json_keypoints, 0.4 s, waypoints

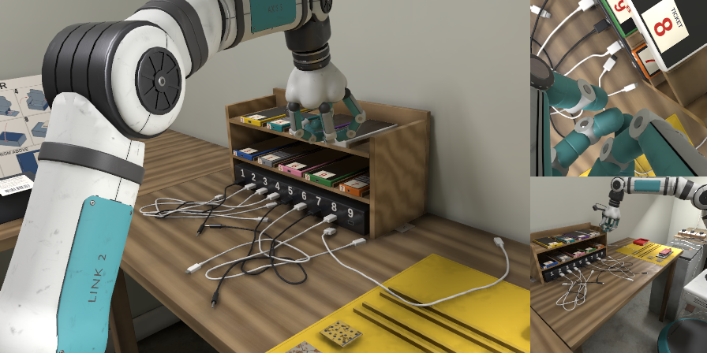R 618 344 195, 23 16 -96, 24 -96 -10, 25, tips 0 -28 133, -20 7 93, 16 23 133, 4 4 132, 0 -6 131. Base. Camera 103 -381 459, 45 83 -34, 86 -50 -7
{"arm": {"points": [590.7, 325.5, 310.6, 612.6, 366.0, 197.5, 623.6, 322.5, 193.0], "thumb": [0.0, -27.8, 132.6], "index": [-20.3, 6.5, 93.2], "middle": [16.4, 22.6, 132.5], "ring": [3.8, 4.4, 132.4], "little": [0.1, -6.1, 130.9]}, "base": [0.0, 0.0, 0.000]}

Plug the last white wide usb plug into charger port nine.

{"arm": {"points": [590.7, 325.5, 310.6, 611.8, 369.4, 197.8, 624.5, 319.0, 192.7], "thumb": [0.0, -28.2, 132.6], "index": [-20.2, 6.8, 93.7], "middle": [16.7, 22.5, 133.5], "ring": [10.4, -13.7, 111.1], "little": [15.0, 4.9, 111.2]}, "base": [0.0, -0.2, 0.000]}
